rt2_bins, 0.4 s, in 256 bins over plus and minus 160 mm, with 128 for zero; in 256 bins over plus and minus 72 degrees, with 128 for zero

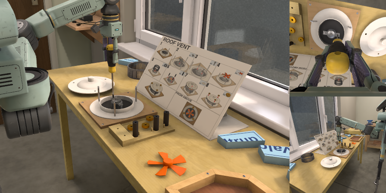R 628 341 222, 1 0 -100, -14 99 0, 35. Base. Camera 135 -740 568, 47 78 -40, 86 -51 1

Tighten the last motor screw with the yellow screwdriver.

0 128 128 138 128 128 156 200 128 128 128
